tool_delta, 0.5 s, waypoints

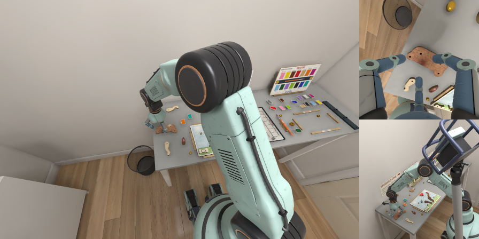R -119 612 390, 0 100 0, 98 0 19, 62, tips 0 -39 141, 34 19 141, -34 19 141. Base. Camera 665, 0 81 58, 100 0 0

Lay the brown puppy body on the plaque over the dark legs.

R505500546500500500501t500499500i500500500m500500500 B500500500
